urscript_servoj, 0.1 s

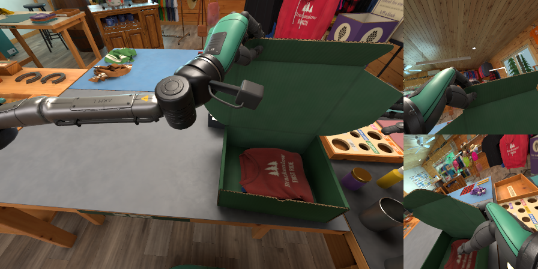R joints 73 101 -77 103 165 -41 -10, 465 -356 254, 9 90 -42, 99 -10 0, 91, tips 15 -6 125, 21 100 125, 4 99 125, -13 99 122, -27 98 106. L joints 87 41 -84 128 -19 -56 113, 507 -68 378, 68 -63 -37, -49 -1 -87, 0, tips 17 -41 123, 21 -54 126, 4 -51 125, -12 -49 122, -28 -49 109. Torso joints 252. Base. Head 6 40. Camera 133 9 505, 68 7 -73, 10 -100 -1
servoj([1.2661, 1.7623, -1.3468, 1.8035, 2.8795, -0.7130, -0.1808]) # right
rq_move(13) # right
set_thumb([0.015, -0.006, 0.125]) # right
set_index([0.021, 0.100, 0.125]) # right
set_middle([0.004, 0.099, 0.125]) # right
set_ring([-0.013, 0.099, 0.122]) # right
set_little([-0.027, 0.098, 0.106]) # right
servoj([1.5270, 0.7106, -1.4713, 2.2261, -0.3265, -0.9744, 1.9752]) # left
rq_move(255) # left
set_thumb([0.017, -0.041, 0.123]) # left
set_index([0.021, -0.054, 0.126]) # left
set_middle([0.004, -0.051, 0.125]) # left
set_ring([-0.012, -0.049, 0.122]) # left
set_little([-0.028, -0.049, 0.109]) # left
set_torso([0.252])
set_base([0.000, 0.000, 0.0000])
set_head([0.0969, 0.7008])

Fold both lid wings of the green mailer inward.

servoj([1.2662, 1.7561, -1.3452, 1.7980, 2.8778, -0.7212, -0.1813]) # right
rq_move(24) # right
set_thumb([0.015, -0.006, 0.124]) # right
set_index([0.022, 0.095, 0.126]) # right
set_middle([0.004, 0.098, 0.125]) # right
set_little([-0.028, 0.099, 0.104]) # right
servoj([1.5207, 0.6980, -1.4792, 2.2097, -0.3300, -0.9785, 1.9743]) # left
set_thumb([0.015, -0.063, 0.113]) # left
set_index([0.019, -0.032, 0.115]) # left
set_middle([0.005, -0.044, 0.121]) # left
set_ring([-0.011, -0.045, 0.120]) # left
set_base([0.000, 0.000, -0.0001])
